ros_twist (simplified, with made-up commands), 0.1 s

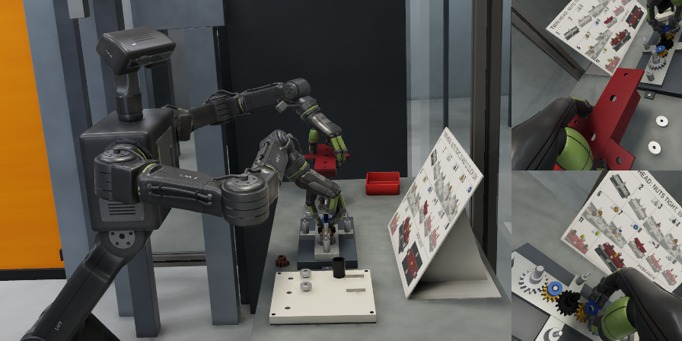R 486 -32 81, 1 0 -100, 100 1 1, 15, tips 15 32 124, 23 63 126, 6 61 124, -10 42 56, -22 41 51. L 487 317 132, -1 0 -100, -84 54 1, 62, tips 15 -10 124, 24 -92 125, 7 -82 125, -10 -43 56, -22 -42 51. Base. Camera 525 -1689 703, -12 95 -28, 99 10 -7

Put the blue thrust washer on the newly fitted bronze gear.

right_twist: {linear: {x: 0.002, y: -0.007, z: -0.020}, angular: {x: 0.00, y: 0.00, z: 0.00}}
right_gripper: {position: 0.001}
right_thumb: {thumb_x: 0.000, thumb_y: 0.000, thumb_z: 0.000}
right_index: {index_x: 0.000, index_y: 0.000, index_z: 0.000}
right_middle: {middle_x: 0.000, middle_y: 0.000, middle_z: 0.000}
right_ring: {ring_x: 0.000, ring_y: 0.000, ring_z: 0.000}
right_little: {little_x: 0.000, little_y: 0.000, little_z: 0.000}
left_twist: {linear: {x: 0.000, y: 0.000, z: 0.000}, angular: {x: 0.00, y: 0.00, z: 0.00}}
left_gripper: {position: 0.047}
left_thumb: {thumb_x: 0.000, thumb_y: 0.000, thumb_z: 0.000}
left_index: {index_x: 0.000, index_y: 0.000, index_z: 0.000}
left_middle: {middle_x: 0.000, middle_y: 0.000, middle_z: 0.000}
left_ring: {ring_x: 0.000, ring_y: 0.000, ring_z: 0.000}
left_little: {little_x: 0.000, little_y: 0.000, little_z: 0.000}
cmd_vel: {linear: {x: 0.000, y: 0.000}, angular: {z: 0.00}}
